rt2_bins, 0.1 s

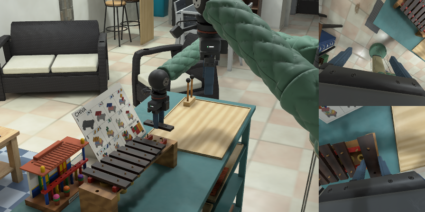R 761 -294 202, 0 -1 -100, -44 -90 0, 35. L 590 318 636, 0 0 -100, 0 -100 0, 110. Base. Camera 644 1303 1003, 6 -91 -41, -100 -7 0

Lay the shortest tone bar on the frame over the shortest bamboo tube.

0 131 138 127 127 129 127 254 128 128 128 128 128 128 0 128 128 128
